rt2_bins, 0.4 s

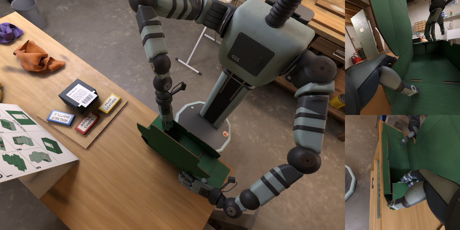R 432 -108 92, -22 -11 -97, 62 75 -22, 64, tips 13 2 105, 18 76 105, 4 82 104, -11 78 102. L 533 125 27, -35 -65 -67, -63 70 -35, 75, tips 16 2 104, 17 -80 106, 3 -89 105, -11 -90 102. Base. Camera 726 71 805, -40 -22 -89, -65 75 11

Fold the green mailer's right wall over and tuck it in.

0 155 112 122 147 97 254 61 128 128 128 128 128 128 128 125 128 128 128 128 128 128 128 128 128 128 17 128 128 128 128 128 128 128 128 128 128 128 128 128 128 128
